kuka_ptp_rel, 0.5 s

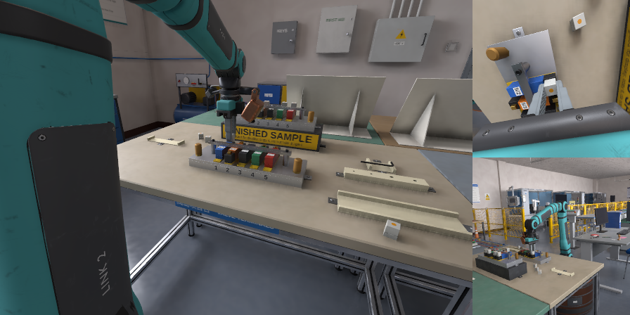R joints -9 3 104 0 72 99, 675 99 887, 1 0 -100, 100 1 1, 21. Base. Camera 24 -192 1107, 85 35 -39, 38 -92 1

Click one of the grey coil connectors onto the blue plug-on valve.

PTP_REL {A1 0.01, A2 -0.15, A3 -0.43, A4 0.00, A5 0.55, A6 -0.01}
GRIP(0.0)
